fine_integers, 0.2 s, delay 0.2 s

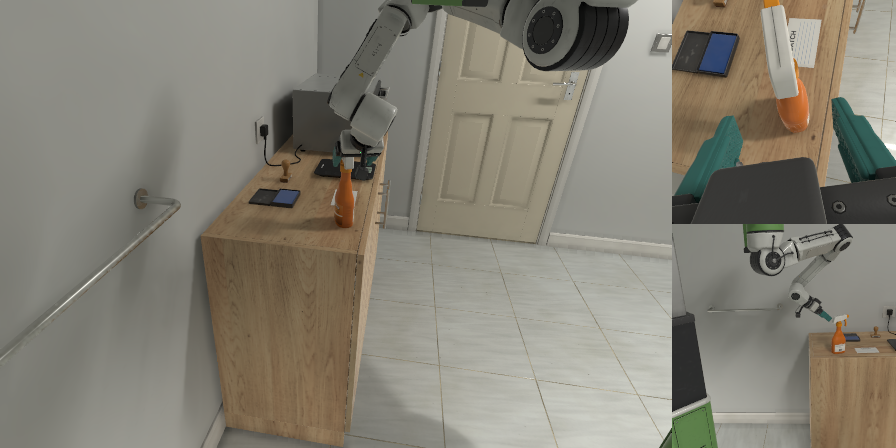R 762 71 225, 68 -31 -67, -42 -91 0, 77. Camera -32 710 584, 70 -53 -47, -58 -81 4
76168,7134,22518,26532,-5870,11890,7725

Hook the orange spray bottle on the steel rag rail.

81326,4361,20703,26576,-5752,11902,6400
